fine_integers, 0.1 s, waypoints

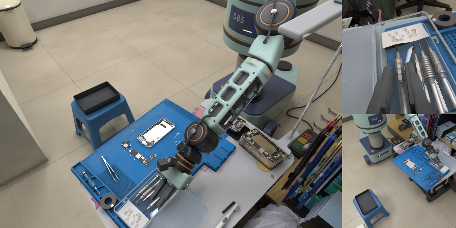R 814 271 441, 83 8 -56, 9 -100 0, 17. Camera 945 521 1083, -44 -55 -71, -77 63 -1
81393,27064,44129,-27298,-1254,-14557,1729

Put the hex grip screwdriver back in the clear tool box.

81418,26935,44011,-27365,-1282,-14497,1762
